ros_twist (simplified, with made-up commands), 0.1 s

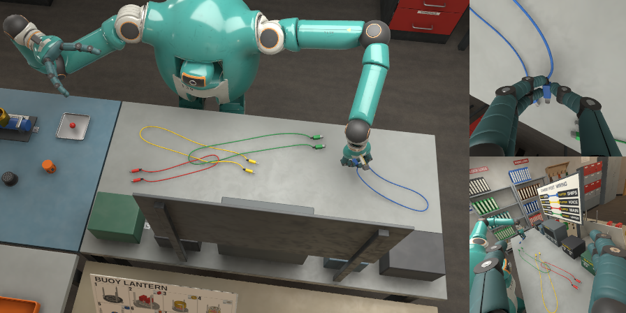R 336 -296 442, 46 88 -14, 85 -48 -22, 126, tips 0 -75 146, 12 74 147, -12 74 147. L 342 573 61, -3 21 -98, 33 -92 -21, 5, tips 0 11 145, 12 -10 146, -12 -12 147. Base. Camera 1055 241 1469, -44 -6 -90, -12 99 -1

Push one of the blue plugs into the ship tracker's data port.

right_twist: {linear: {x: 0.000, y: 0.000, z: 0.000}, angular: {x: 0.00, y: 0.00, z: 0.00}}
right_gripper: {position: 0.126}
right_thumb: {thumb_x: 0.000, thumb_y: 0.000, thumb_z: 0.000}
right_index: {index_x: 0.000, index_y: 0.000, index_z: 0.000}
right_middle: {middle_x: 0.000, middle_y: 0.000, middle_z: 0.000}
left_twist: {linear: {x: 0.057, y: -0.013, z: 0.006}, angular: {x: 0.44, y: 0.25, z: -1.18}}
left_gripper: {position: 0.000}
left_thumb: {thumb_x: 0.000, thumb_y: 0.000, thumb_z: 0.000}
left_index: {index_x: 0.000, index_y: 0.000, index_z: 0.000}
left_middle: {middle_x: 0.000, middle_y: 0.000, middle_z: 0.000}
cmd_vel: {linear: {x: 0.000, y: 0.000}, angular: {z: 0.00}}
